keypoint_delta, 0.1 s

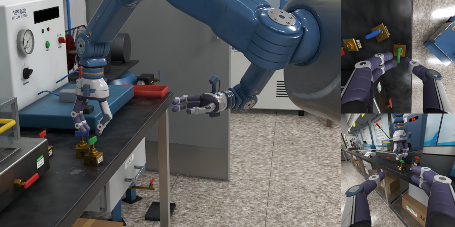R 32 441 1650, -83 0 -55, -55 -1 83, 58, tips 0 -38 146, 12 37 147, -12 37 147. L -226 456 1505, -7 100 2, 94 7 -34, 22, tips 0 20 145, 12 -19 147, -12 -19 147. Camera 561, 0 27 96, 100 2 0

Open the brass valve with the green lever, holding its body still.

R500500500497500505502500497t500500500i500500500m500500500 L498522502492499502508500497t500495500i500505500m500505500
